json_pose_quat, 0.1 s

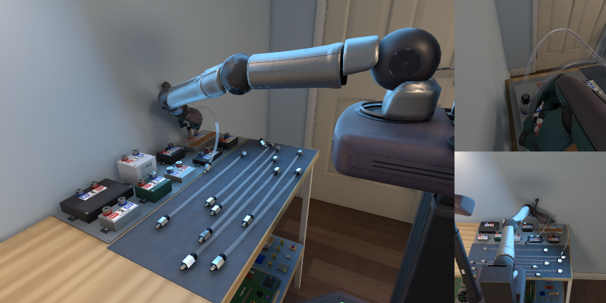R 786 -239 80, 50 -31 -81, -52 -86 0, 1, tips 17 34 107, 19 56 109, 7 43 74, -10 40 66, -21 39 59. Base. Camera 85 650 451, 46 -79 -40, -87 -49 -3
{"arm": {"position": [0.786, -0.239, 0.080], "rotation": [0.085, 0.916, -0.254, 0.297], "gripper": 0.001, "thumb": [0.017, 0.034, 0.107], "index": [0.019, 0.056, 0.109], "middle": [0.007, 0.043, 0.074], "ring": [-0.010, 0.040, 0.066], "little": [-0.021, 0.039, 0.059]}, "base": [0.000, 0.000, 0.000]}

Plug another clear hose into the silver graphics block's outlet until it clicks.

{"arm": {"position": [0.786, -0.238, 0.067], "rotation": [0.084, 0.917, -0.255, 0.296], "gripper": 0.000, "thumb": [0.020, 0.056, 0.093], "index": [0.024, 0.035, 0.093], "middle": [0.007, 0.043, 0.071], "ring": [-0.010, 0.040, 0.063], "little": [-0.020, 0.039, 0.056]}}
